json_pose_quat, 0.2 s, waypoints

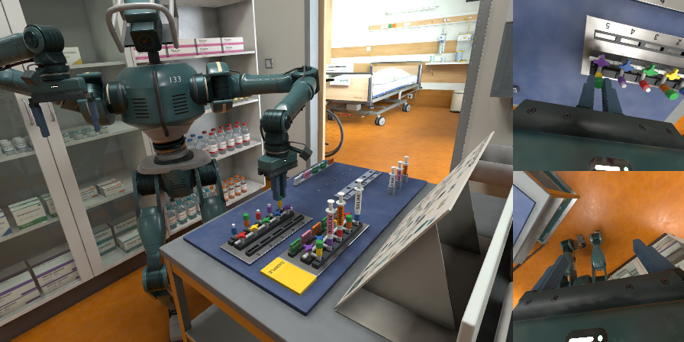R 361 -208 312, 0 0 -100, 0 -100 0, 110. L 468 302 83, 0 0 -100, 51 -86 0, 14. Base. Camera 1207 87 465, -91 19 -37, 23 97 -7
{"right": {"position": [0.361, -0.208, 0.312], "rotation": [0.000, -1.000, 0.000, 0.000], "gripper": 0.110}, "left": {"position": [0.468, 0.302, 0.083], "rotation": [0.001, 0.965, 0.262, 0.001], "gripper": 0.014}, "base": [0.000, 0.000, 0.000]}

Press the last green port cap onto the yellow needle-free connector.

{"left": {"position": [0.468, 0.302, 0.073], "gripper": 0.000}}
